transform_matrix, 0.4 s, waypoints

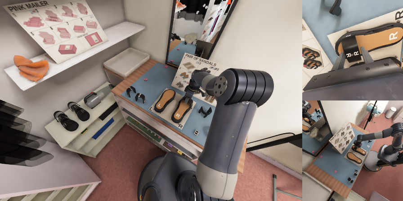R 536 235 97, -1 0 -100, -100 2 1, 50. Base. Camera 2 197 707, 48 34 -81, 58 -82 0
matrix: -0.022 -1.000 -0.006 0.536 -1.000 0.022 0.000 0.235 0.000 0.006 -1.000 0.097; gripper: 0.050
base: 0.000 0.000 0.000

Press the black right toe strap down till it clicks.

matrix: -0.022 -1.000 0.001 0.536 -1.000 0.022 0.005 0.235 -0.005 -0.001 -1.000 0.112
